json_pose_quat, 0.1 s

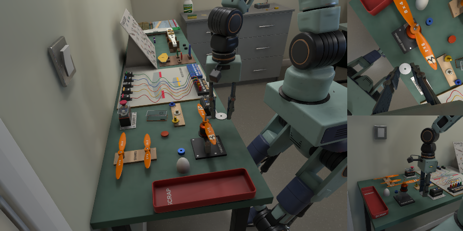R 307 -22 76, -1 0 -100, 92 -39 -1, 36. Camera 567 540 494, -15 -81 -57, -97 23 -8
{"arm": {"position": [0.307, -0.022, 0.076], "rotation": [0.002, -0.834, -0.552, 0.006], "gripper": 0.036}}

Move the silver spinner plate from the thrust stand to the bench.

{"arm": {"position": [0.306, -0.024, 0.040], "rotation": [0.002, -0.832, -0.555, 0.006], "gripper": 0.000}}
